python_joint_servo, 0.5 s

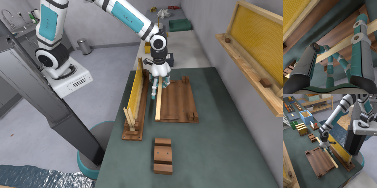R joints 51 32 101 0 47 1, 404 -422 979, 0 0 -100, 62 -79 0, 14, tips 0 -15 146, 98 -32 141, 6 13 145, -7 13 145, -95 -31 142. Torso joints 728. Base. Camera 4 -782 1445, 42 58 -69, 72 -68 -13
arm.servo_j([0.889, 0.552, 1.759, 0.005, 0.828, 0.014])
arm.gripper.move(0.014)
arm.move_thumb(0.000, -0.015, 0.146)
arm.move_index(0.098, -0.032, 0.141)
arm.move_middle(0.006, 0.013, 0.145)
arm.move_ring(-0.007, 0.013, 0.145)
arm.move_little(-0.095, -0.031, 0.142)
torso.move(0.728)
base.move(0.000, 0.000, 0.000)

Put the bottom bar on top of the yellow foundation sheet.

arm.servo_j([0.869, 0.259, 1.961, -0.018, 0.948, 0.027])
arm.gripper.move(0.000)
arm.move_thumb(0.000, 0.014, 0.124)
arm.move_index(0.099, -0.032, 0.141)
arm.move_middle(-0.002, -0.010, 0.129)
arm.move_ring(0.001, -0.009, 0.130)
arm.move_little(-0.090, -0.029, 0.145)
